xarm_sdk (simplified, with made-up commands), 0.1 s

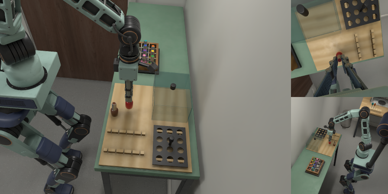R 438 -58 117, 1 0 -100, 0 -100 0, 16. Camera 482 -634 779, 2 65 -76, 100 5 7
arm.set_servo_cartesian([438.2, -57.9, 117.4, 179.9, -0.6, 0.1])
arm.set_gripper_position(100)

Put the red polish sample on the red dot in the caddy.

arm.set_servo_cartesian([447.5, -13.5, 142.8, 180.0, -0.4, 0.2])
arm.set_gripper_position(3)
